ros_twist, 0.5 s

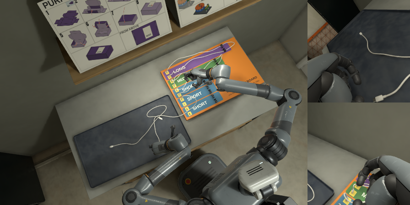R 594 -216 176, -2 51 -86, 100 3 0, 13, tips 17 26 107, 26 67 109, 6 44 75, -13 40 67. L 437 154 68, 0 -1 -100, -44 -90 1, 9, tips 17 -28 108, 26 -64 109, 6 -43 75, -13 -40 66. Base. Camera 286 218 1508, 25 -14 -96, -63 -77 -5

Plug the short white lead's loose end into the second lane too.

right_twist: {linear: {x: 0.000, y: -0.001, z: 0.000}, angular: {x: 0.00, y: 0.00, z: -0.01}}
right_gripper: {position: 0.013}
right_thumb: {thumb_x: 0.000, thumb_y: 0.000, thumb_z: 0.000}
right_index: {index_x: 0.000, index_y: 0.000, index_z: 0.000}
right_middle: {middle_x: 0.000, middle_y: 0.000, middle_z: 0.000}
right_ring: {ring_x: 0.000, ring_y: 0.000, ring_z: 0.000}
left_twist: {linear: {x: -0.003, y: 0.000, z: -0.040}, angular: {x: 0.00, y: -0.01, z: 0.00}}
left_gripper: {position: 0.010}
left_thumb: {thumb_x: 0.000, thumb_y: 0.000, thumb_z: 0.000}
left_index: {index_x: 0.000, index_y: 0.000, index_z: 0.000}
left_middle: {middle_x: 0.000, middle_y: 0.000, middle_z: 0.000}
left_ring: {ring_x: 0.000, ring_y: 0.000, ring_z: 0.000}
cmd_vel: {linear: {x: 0.000, y: 0.000}, angular: {z: 0.000}}
